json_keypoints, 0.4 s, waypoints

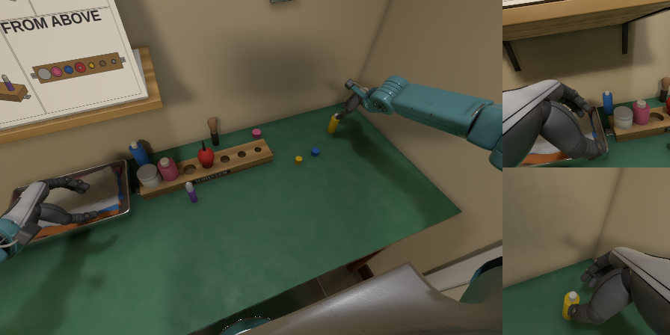R 611 -523 859, 38 27 -88, 58 -82 0, 43, tips 15 18 124, 21 76 125, 4 76 125. L 485 218 926, 28 -53 -80, -95 -24 -18, 54, tips 15 -12 124, 21 -81 126, 4 -82 125. Base. Head -20 53. Camera 135 -26 1364, 57 -21 -80, -34 -94 0
{"right": {"points": [565.5, -555.6, 964.8, 592.6, -497.1, 858.8, 629.2, -548.8, 858.5], "thumb": [15.2, 17.6, 124.3], "index": [21.0, 75.9, 125.2], "middle": [3.9, 76.0, 125.3]}, "left": {"points": [450.9, 281.2, 1022.6, 449.3, 209.1, 919.7, 520.3, 226.6, 933.2], "thumb": [15.0, -12.1, 124.2], "index": [20.9, -81.1, 125.7], "middle": [3.9, -81.7, 125.3]}, "base": [0.0, 0.0, 0.000], "head": [-0.351, 0.920]}

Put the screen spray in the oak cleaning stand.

{"right": {"points": [565.4, -555.8, 965.4, 592.6, -497.3, 859.4, 629.3, -549.0, 859.2], "thumb": [15.3, 17.5, 124.3], "index": [21.0, 76.0, 125.2], "middle": [3.9, 76.2, 125.3]}, "left": {"points": [474.8, 238.0, 1034.6, 490.8, 153.9, 942.7, 557.9, 180.3, 960.2], "thumb": [15.1, -11.8, 124.2], "index": [20.8, -81.3, 125.8], "middle": [4.0, -81.4, 125.3]}, "base": [0.0, -0.1, 0.000]}
